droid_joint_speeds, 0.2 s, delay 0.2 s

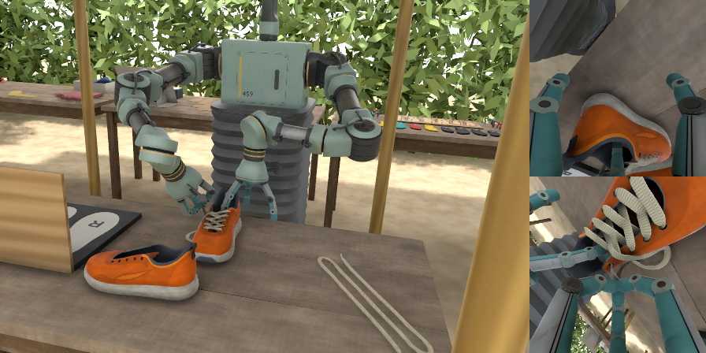R joints 81 16 -105 62 160 -108 144, 457 -75 83, -60 20 -78, 23 -89 -40, 0, tips 0 -7 134, 6 4 135, -6 4 135. L joints 66 23 -89 120 97 -110 29, 377 38 52, 7 -6 -100, 22 97 -4, 142, tips 0 82 146, 71 -41 147, -70 -41 147. Torso joints 391. Base. Camera 1478 313 535, -93 -19 -32, -22 97 5

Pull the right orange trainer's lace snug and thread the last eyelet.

[-0.03, -0.05, 0.02, -0.05, 0.00, -0.03, -0.08, 1.00, 0.000, 0.000, 0.000, 0.000, 0.000, 0.000, 0.000, 0.000, 0.000, 0.00, 0.00, 0.00, 0.00, -0.01, 0.00, 0.00, 0.00, 0.000, 0.000, 0.000, 0.000, 0.000, 0.000, 0.000, 0.000, 0.000, 0.000, 0.000, 0.000, 0.00]
